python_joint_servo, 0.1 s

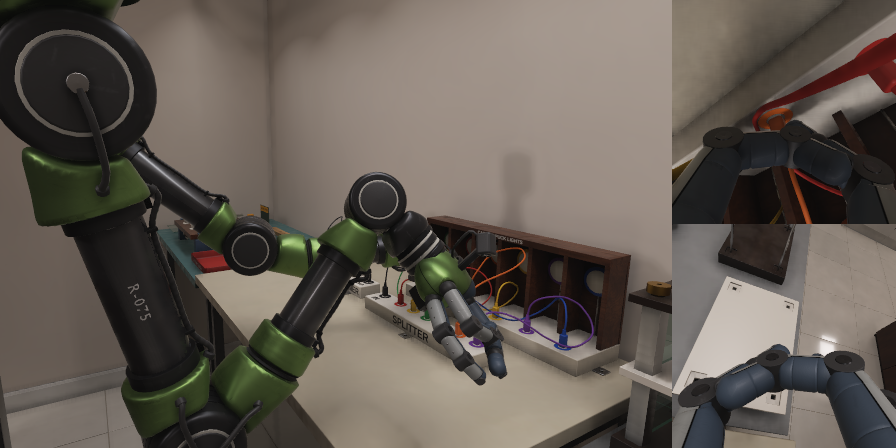R joints 0 6 135 148 103 -57, 446 -389 177, -9 -81 -58, -90 -18 39, 0, tips 0 -4 143, 12 -22 97, -12 25 147. L joints -20 44 50 124 51 97, 848 39 41, 59 -10 -80, 59 73 34, 0, tips 0 8 144, 12 21 97, -12 -11 142. Torso joints 552. Base. Camera 77 -690 419, 49 85 -19, 87 -50 0
right.servo_j([-0.006, 0.104, 2.359, 2.588, 1.793, -1.000])
right.gripper.move(0.000)
right.move_thumb(0.000, -0.004, 0.143)
right.move_index(0.012, -0.022, 0.097)
right.move_middle(-0.012, 0.025, 0.147)
left.servo_j([-0.341, 0.763, 0.866, 2.161, 0.895, 1.688])
left.gripper.move(0.000)
left.move_thumb(0.000, 0.008, 0.144)
left.move_index(0.012, 0.021, 0.097)
left.move_middle(-0.012, -0.011, 0.142)
torso.move(0.552)
base.move(0.000, 0.000, 0.000)

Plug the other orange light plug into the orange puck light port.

right.servo_j([-0.006, 0.107, 2.355, 2.588, 1.793, -1.000])
right.move_middle(-0.012, 0.025, 0.146)
left.servo_j([-0.341, 0.773, 0.824, 2.142, 0.881, 1.718])
left.move_thumb(0.000, -0.008, 0.136)
left.move_index(0.012, 0.022, 0.098)
left.move_middle(-0.012, 0.011, 0.130)
